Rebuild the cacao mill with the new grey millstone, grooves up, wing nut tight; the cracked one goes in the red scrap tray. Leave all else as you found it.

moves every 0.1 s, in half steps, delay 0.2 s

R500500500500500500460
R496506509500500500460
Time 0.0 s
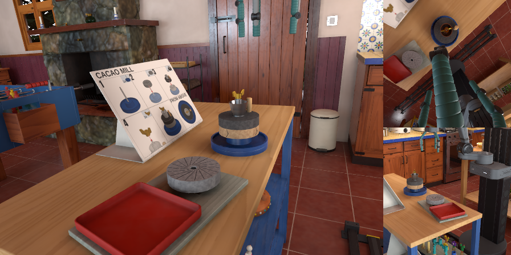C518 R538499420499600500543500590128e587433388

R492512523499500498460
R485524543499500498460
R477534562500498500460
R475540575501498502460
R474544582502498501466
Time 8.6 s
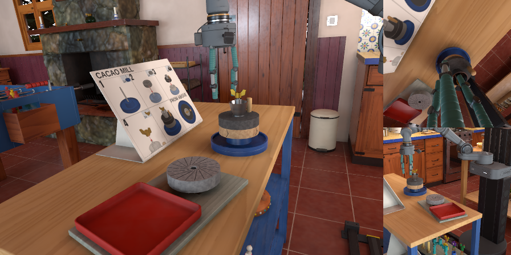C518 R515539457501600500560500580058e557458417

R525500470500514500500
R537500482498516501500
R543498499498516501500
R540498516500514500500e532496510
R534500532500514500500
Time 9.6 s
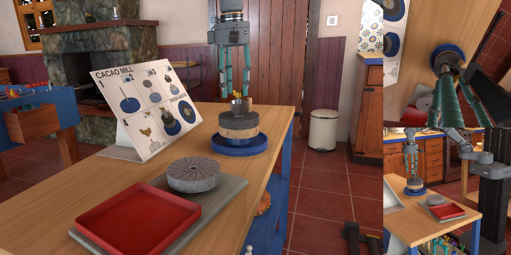C518 R524539456500600500579500562058e565453416

R459500501502514499500
R466500482502514499500
R478500471501514502500
R494500464501514502500
R513498463500516500500
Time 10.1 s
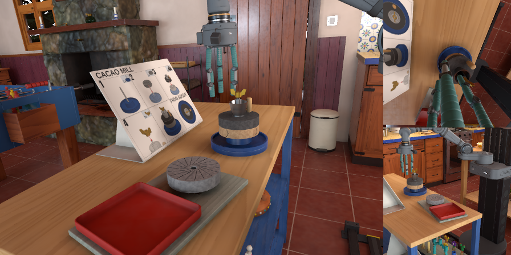C518 R516539460501600500587499549058e557459419

R527498470500516500500
R538500481500514500500
R541500497498512501500
R536498509498510501500
R526500514499508498500
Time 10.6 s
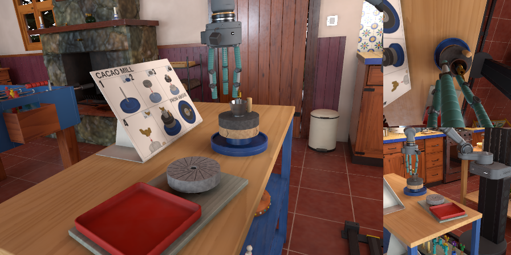C518 R519539452500600501593500536057e562452413

R520500513499506498500
R516500498
R516500483
R510498485
R503498495
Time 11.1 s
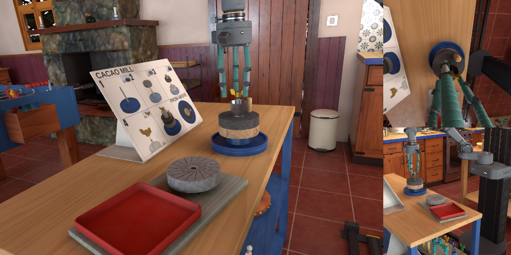C518 R526539454500600500596500530058e567450414

R500502500500500500500
R500502500500500500460
R499500498500500500460
R500500500500500500460
R500500500500500500460
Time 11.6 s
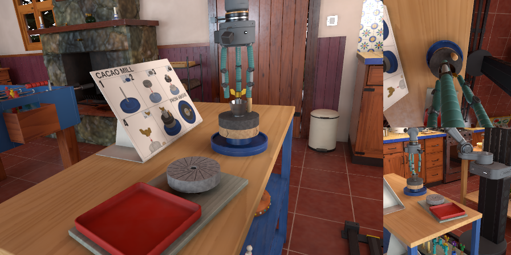C518 R528539452500600500595500530058e569448412

R500500500500500500463
hold
hold
hold
hold
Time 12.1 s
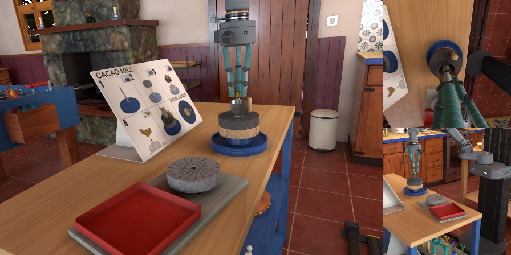C518 R527538452500600500595500530022e568448412

hold
hold
hold
R500500500498476501500
R500498500498448501500
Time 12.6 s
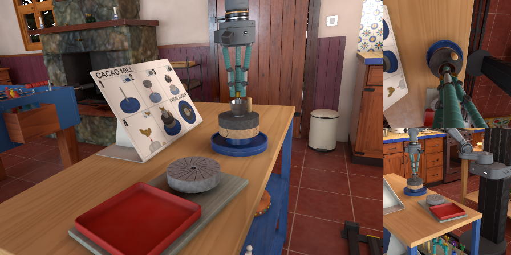C518 R527539452500600501595500530020e568448412

R500498500498422501500
R501498502498404501500
R501498502500394500500
R501498502500392500500
R501496502499392498500
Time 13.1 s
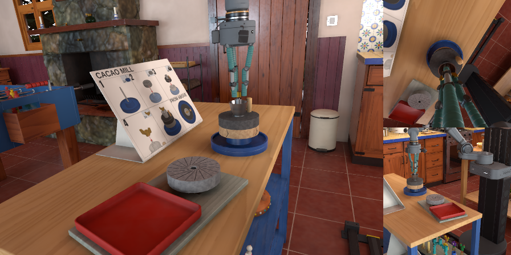C518 R528539452500600500565500576020e569449412

R501496502499398498500
R499498502500412500500e505508505
R499500502500432500500
R501500502500460500500
hold
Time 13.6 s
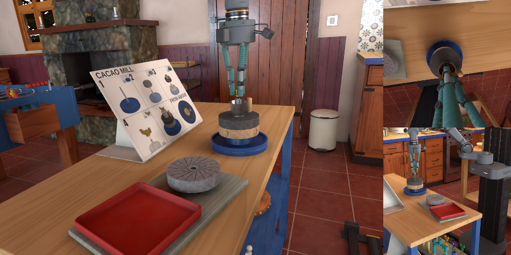C518 R528538452500600500474500597020e570450413

hold
hold
R499482502
R498464501
R497450490
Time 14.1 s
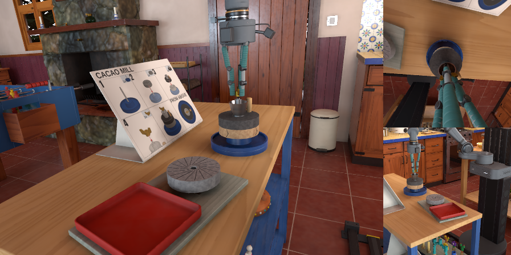C518 R528538452500600500458500591020e570450413

R497452474
R493474452
R491504436
R490530424
R491546420
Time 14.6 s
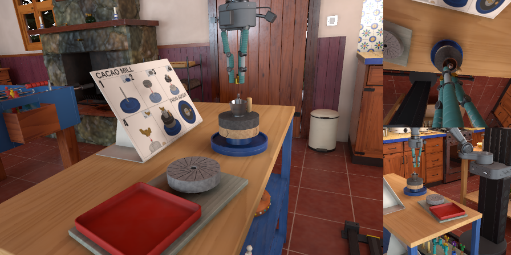C518 R527528448500600501458499591020e572445408

R491556422
R490564426
R490572432
R492578440
R495582452
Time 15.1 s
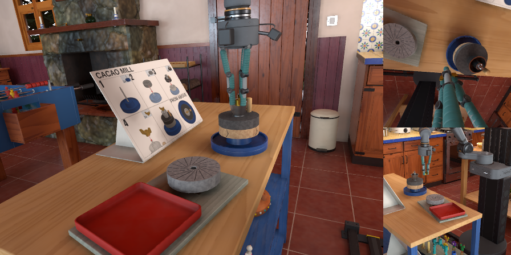C518 R524541425501600501458500591020e571443399

R496586462e473534501
R497590472e468538504
R497588482e465542507
R497572490e469534508
R499552496
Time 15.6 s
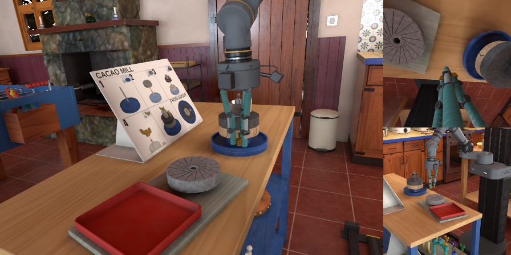C518 R523565413501600500458500591020e562450398

R500534500
R500522500
hold
R500502500
hold
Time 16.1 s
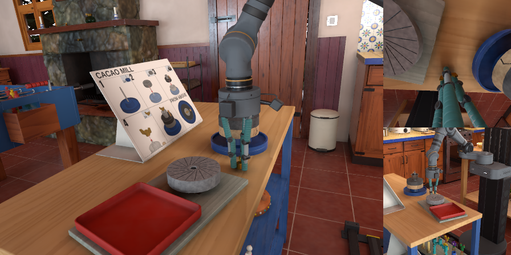C518 R522579411500600500458500591020e555457400

hold
R500500500
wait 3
R500500500500500500514
hold
hold
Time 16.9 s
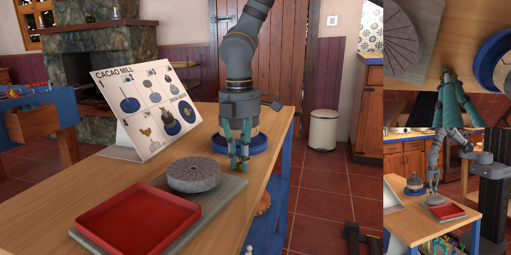C518 R522579411500600500458500591020e555457399

hold
hold
hold
R500492500
R500474500
R501452502500504500538
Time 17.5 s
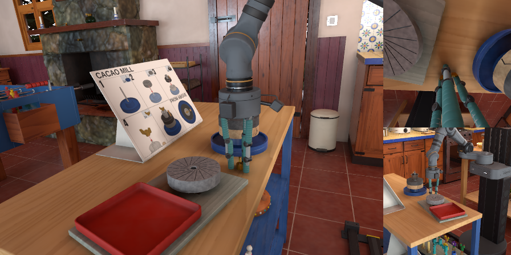C518 R522579411500600500458500591034e555457399

R500434500500516500500
R500422500500526500500
R501418504500532500500
R503420510499536498500
R503422518499538498500
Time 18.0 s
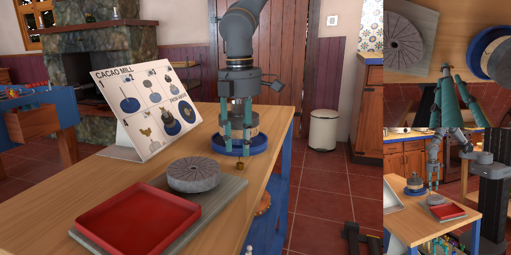C518 R522564411499600500468500595045e562449397

R501424527500538500500
R504430538500538500500
R507436550499538498500
R508444560499538498500
R508454568499538498500
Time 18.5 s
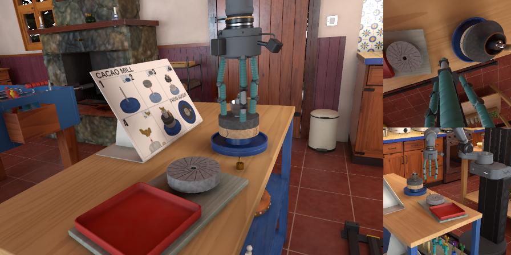C518 R523542417499600500503500600072e571441396

R510464574501538498500
R508470576502538499500
R509474578502538499500
R511486578502536499500
R509506570500532500500
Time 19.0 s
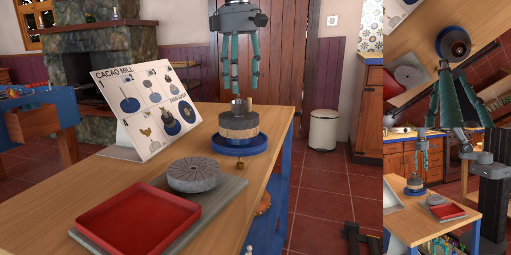C518 R525530436500600500538500592072e572442402

R506524552500528500500
R502536531502524499500
R501534512502518501500
R501518502502508501500
hold
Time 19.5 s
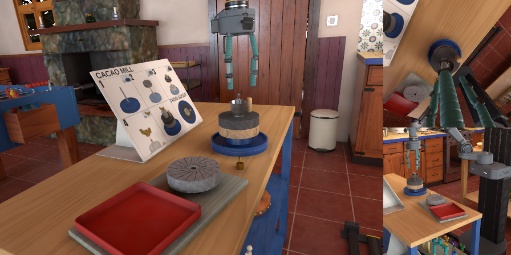C518 R527533452500600499564501577072e569448412

hold
hold
R501514502
R501530502
R500544500
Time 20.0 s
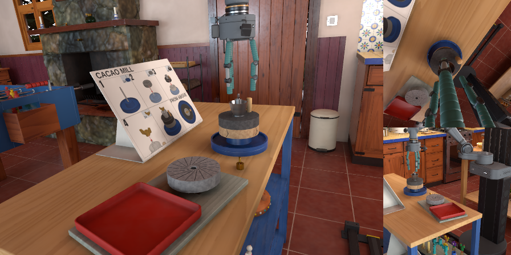C518 R527535452500600500566500575072e569448412

R500550500e497518513
R500544500
R501530502
R499514498500500500500
R499504498
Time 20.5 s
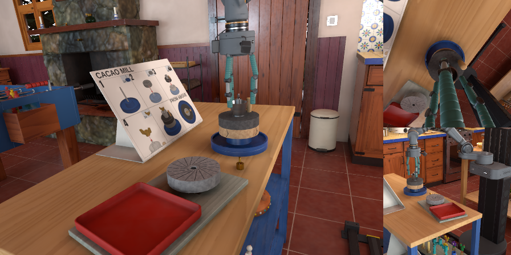C518 R527545452500600500566500575072e568452415

hold
R500500500500500500472
hold
hold
hold
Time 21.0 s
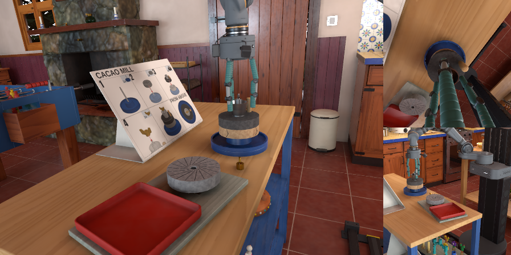C518 R528548452500600500566500575072e568452415

hold
hold
hold
hold
hold
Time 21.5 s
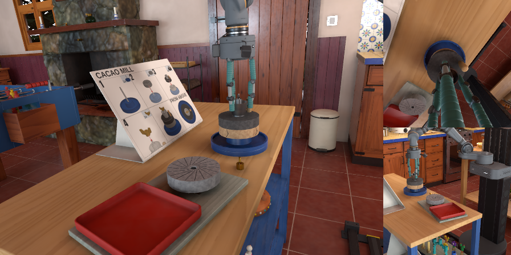C518 R528548452500600500566500575055e568452415

hold
R498480501
R498458501
R501432502
R501414502
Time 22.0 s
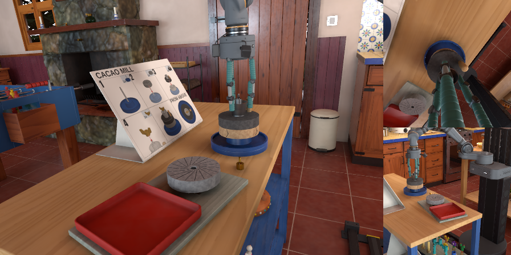C518 R528547452500600500566500575054e568452415

R498402501
R499394502
R505404509
R513424519
R527460538
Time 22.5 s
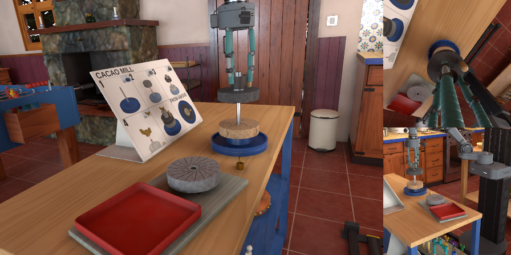C518 R527525452501600499566500575054e569447411

R538492556
R548518572
R551534575
R550546571
R547556568
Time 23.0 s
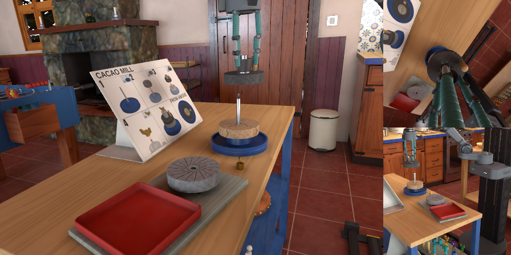C518 R535518464500600499566500575054e571450418

R541564561
R537572554
R530582542e518540537
R525586531
R516590521
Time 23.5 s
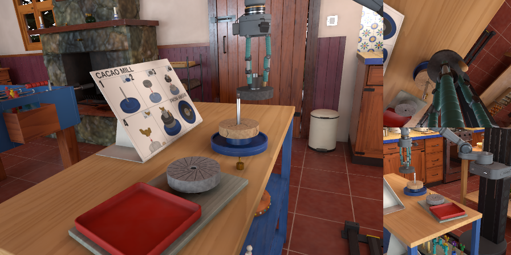C518 R547536483500600500566500575054e576460431

R510588514
R503574503
R502552499
R499532498
R498516499
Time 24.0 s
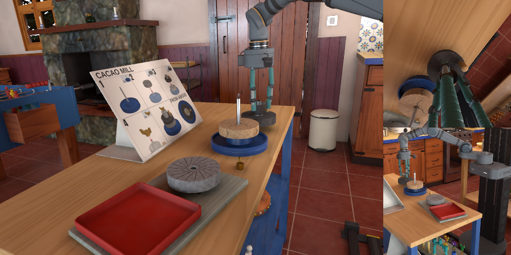C518 R552561489500600500566500575054e578471438

R498504499
hold
hold
R499502498500500500516
R499500498
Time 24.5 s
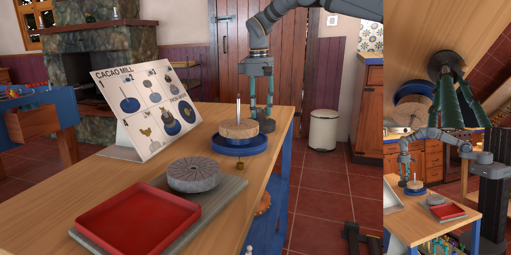C518 R552566489500600500566500575054e577473439

hold
R499496498
R502478499
R502456499500500500540
R499428498500500500540
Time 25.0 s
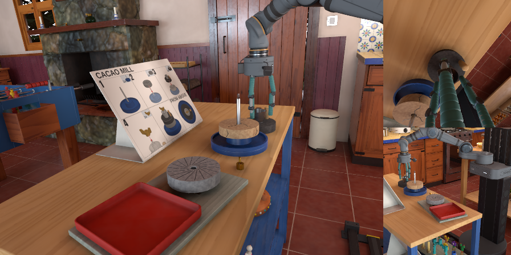C518 R551566488500600500566500575071e577473439

R496408493500500500540
R486402479500500500540
R473406462499500498539
R462422442
R452440428
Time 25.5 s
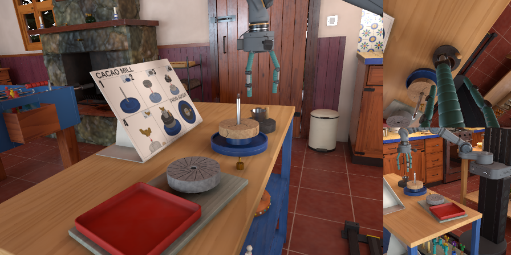C518 R550543485499600501566500575103e578464434

R447456417e486462448
R444468414e486468448
R445476413498500501500e480470449
R447488419
R459516439
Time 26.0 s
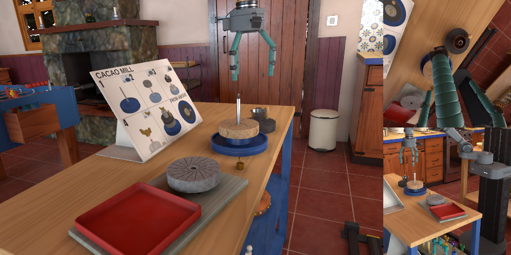C518 R536529464500600501566499575128e574452420

R473548460
R487580481
R496600493
R499604498
R500596500
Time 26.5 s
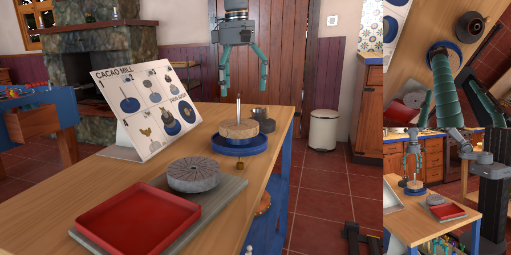C518 R527541452501600500566499575128e569450413

R501574502
R501550502
R501522502
R502506499
hold
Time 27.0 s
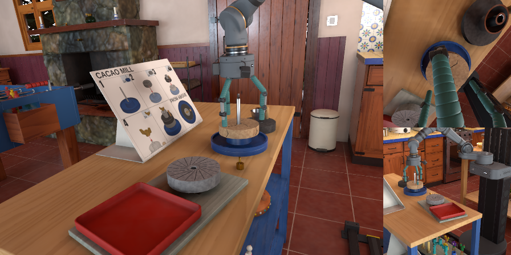C518 R527562452501600500566500575128e565457418

hold
R501508502
R501518502
R500524500
R500524500
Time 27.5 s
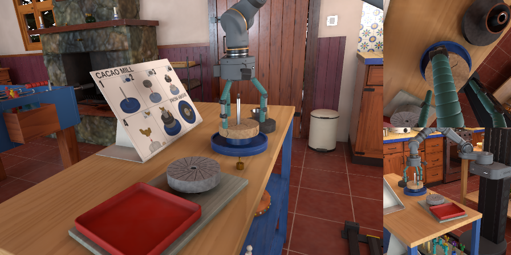C518 R528563452500600500566500575128e565457418

R500522500
R500518500
R500512500
hold
hold
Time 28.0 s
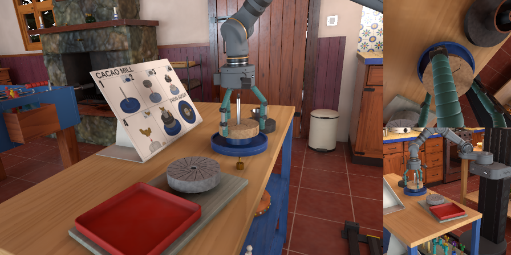C518 R528569452500600500566500575128e563460420

R500498500500500500485
hold
hold
hold
hold
hold
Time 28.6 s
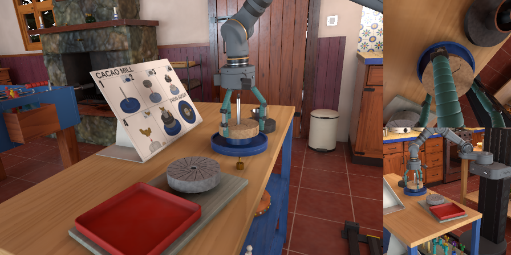C518 R528569452500600500566500575123e563461420

hold
hold
R500482500
R500458500
R500430500
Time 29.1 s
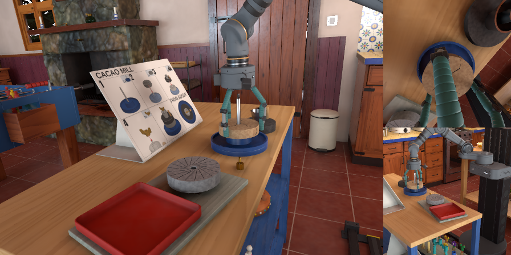C518 R528569452500600500566500575123e563461420

R500408500
R500404500
R498408501500502500500
R498404501500504500500e516478483
R497398497500506500500e514480484
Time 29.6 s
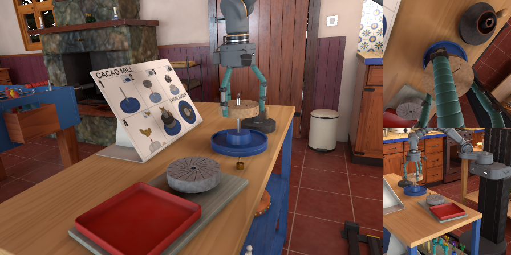C518 R528551452500600500566500575123e567452415

R490412484500508500500
R477438467500506500500
R462474444502506499500
R451502426502508499500
R447518417500508500500
